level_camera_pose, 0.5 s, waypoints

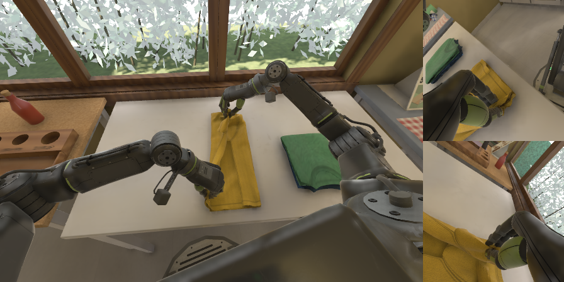R 62 455 484, -21 98 -3, -97 -20 16, 0, tips 14 38 124, 21 52 126, 3 51 125, -13 47 122, -28 49 109. L -9 511 188, -4 100 -1, -99 -4 15, 0, tips 15 -37 125, 19 -53 126, 4 -52 126, -13 -47 122, -28 -49 109. Base. Head -20 52. Camera 547, 0 79 61, 100 0 0
R515614371479598497403480516000t500500500i500500500m500500500r500500500l500500500 L498628297496600499401496515000t500500500i500500500m500500500r500500500l500500500 B500500500 E500500

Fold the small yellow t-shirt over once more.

R509609371482598498402483510000t503520492i499488495m501494497r500501500 L496628297496600499400496509000t502476491i500516494m501507497l500499500
